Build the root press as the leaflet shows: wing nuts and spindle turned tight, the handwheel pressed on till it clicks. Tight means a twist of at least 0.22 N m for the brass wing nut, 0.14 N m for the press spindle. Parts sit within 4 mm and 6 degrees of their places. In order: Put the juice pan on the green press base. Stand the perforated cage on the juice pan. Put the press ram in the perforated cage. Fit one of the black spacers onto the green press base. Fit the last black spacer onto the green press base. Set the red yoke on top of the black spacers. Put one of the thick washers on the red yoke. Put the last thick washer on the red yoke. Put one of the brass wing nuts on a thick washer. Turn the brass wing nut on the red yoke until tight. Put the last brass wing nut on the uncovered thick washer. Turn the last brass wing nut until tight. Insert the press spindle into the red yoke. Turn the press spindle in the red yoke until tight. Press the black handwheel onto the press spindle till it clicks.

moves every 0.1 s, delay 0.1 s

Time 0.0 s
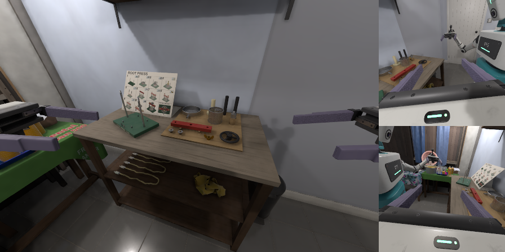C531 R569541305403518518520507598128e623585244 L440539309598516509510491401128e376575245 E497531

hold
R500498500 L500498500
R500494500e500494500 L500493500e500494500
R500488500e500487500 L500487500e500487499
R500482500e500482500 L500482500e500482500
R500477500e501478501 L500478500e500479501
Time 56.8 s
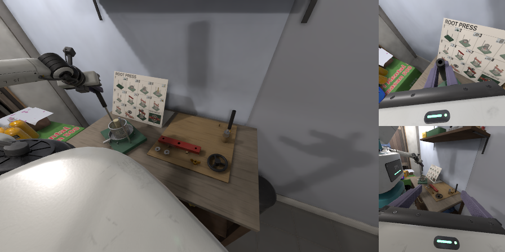C541 R605537234445518582584507555128e600581153 L386573400478564574596500528019e380521279 E543541

L500502502
L501502502
L502502500
L502502499
L502502498
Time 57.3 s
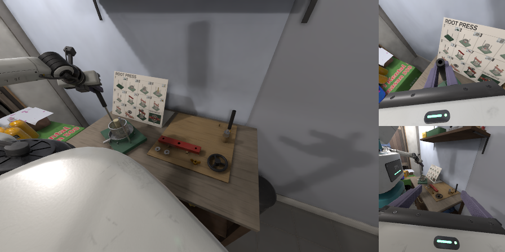C541 R605537234445518582584507555128e600581153 L386573400478564574596500529019e380521279 E543541

L500502497
L499502497
L498502498
L498502499
L498502500
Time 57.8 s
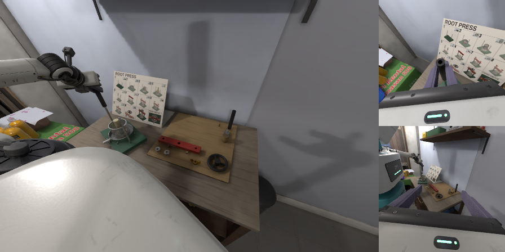C541 R605537234445518582584507555128e600581153 L386573400479564574596499528019e380521278 E543541

L498502501
L499502502
L500502502
L501503500
L500504499
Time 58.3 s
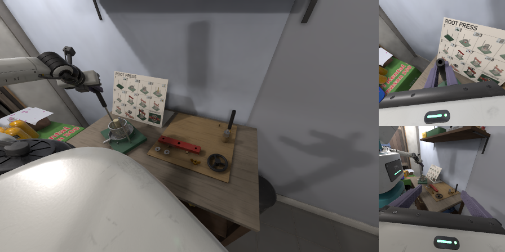C541 R605537234445518582584507555128e600581153 L386573401479565573596499529019e380520279 E543541

L500504499
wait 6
L500504499
hold
L499503500
L499503501
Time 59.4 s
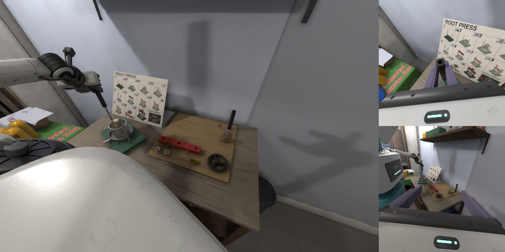C541 R605537234445518582584507555128e600581153 L386573400479564574596499528019e380521279 E543541

hold
L500503501
L501503501
L501503500
L502503500
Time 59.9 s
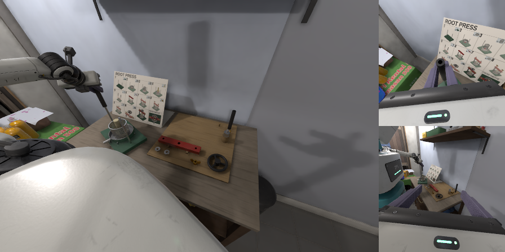C541 R605537234445518582584507555128e600581153 L386573400478564574596500529019e380520279 E543541

hold
L502503499
L501503498
hold
L501504498
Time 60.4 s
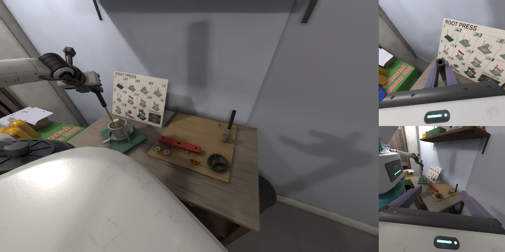C541 R605537234445518582584507555128e600581153 L386573400478563574596500529019e380520279 E543541

L500504497
L499503498
L500500499
L500501499499500500500
L500502499500500500500
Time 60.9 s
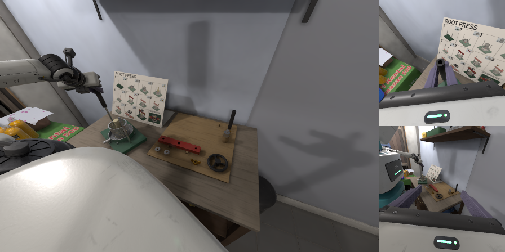C541 R605536234445518582584507555128e600581153 L386574400479564574596499528019e380521278 E543541

L500503500
L501502500
L501502500501500500500
L500502500
L500502500500501499500
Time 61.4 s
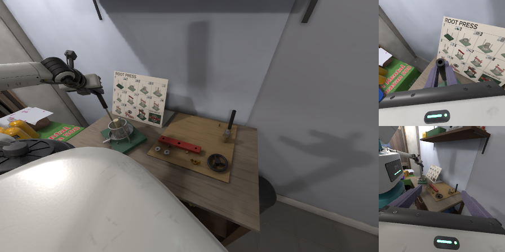C541 R605536234445518582584507555128e600581153 L386576400479563575596499528019e380521278 E543541

L500503500
L500503500499500500500
L500502500499500500500
L501502500499500499500
L501503500499500499500
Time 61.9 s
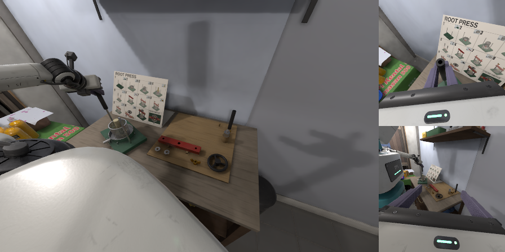C541 R605536234445518582584507555128e600581153 L386577400480564574596499528019e380521279 E543541

L501504499
L501504499499500499500
L501503500
L501503500
L501502499499500500500
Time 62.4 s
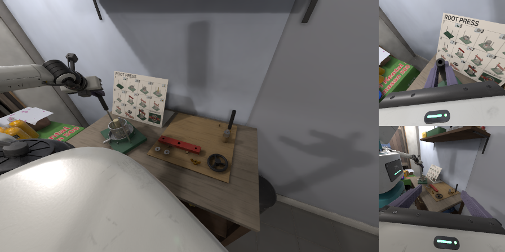C541 R605536234445518582584507555128e600581153 L386579400480565574596499528019e380521279 E543541

L501502499
L500502499
L500502500
L500503500
hold
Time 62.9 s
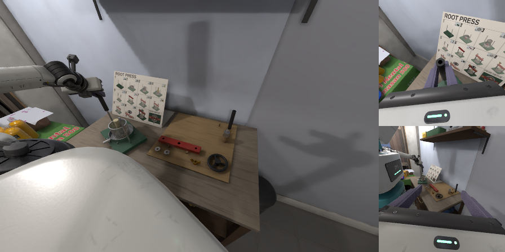C541 R605537234445518582584507555128e600581153 L386580400480565573596499528019e380522280 E543541

L500502499500501500500
L500502499
L500503499
L500503500
L500503500499500500500
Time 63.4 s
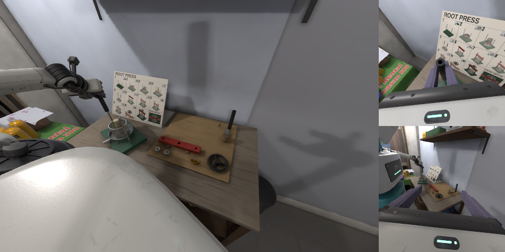C541 R605537234445518582584507555128e600581153 L386582400480565574596499527019e380522280 E543541

L500502500
L500503499
L500503499499500499500
L500503499
L501503499
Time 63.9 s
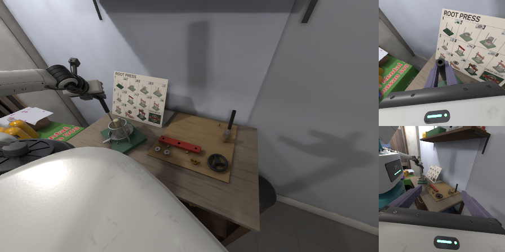C541 R605536234445518582584507555128e600581153 L385583400481565573596498527019e380522280 E543541

L501503499
L500502500
L500502500
L500502500
L501502499
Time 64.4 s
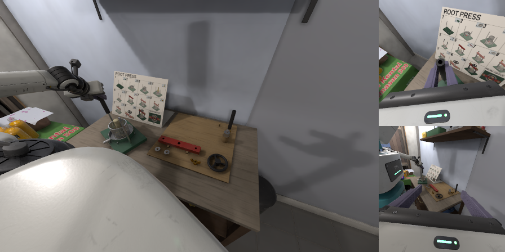C541 R605537234445518582584507555128e600581153 L385584401481566573596498527019e380522281 E543541

L500502499
L500503500500500499500
L500503500
L501502500
L501503500
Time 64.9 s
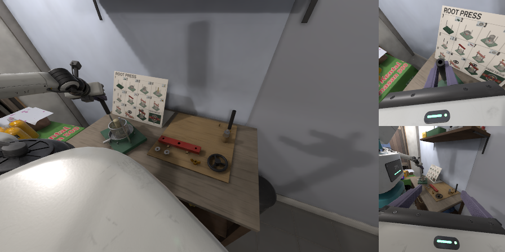C541 R605537234445518582584507555128e600581153 L385586401481565573596498527019e380523281 E543541

L501503500
L501502500
L501502499499501500500
L501503499
L500503499499500499500
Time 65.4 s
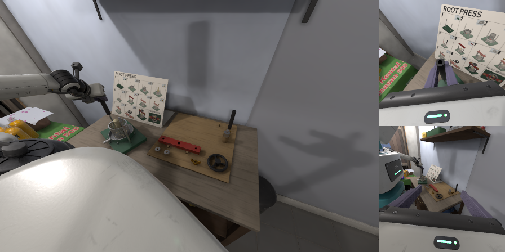C541 R605536234445518582584507555128e600581153 L386587401481566573596498526019e380523281 E543541

L500503500
L500503500
L500503499499500500500
L500503499
L500502499
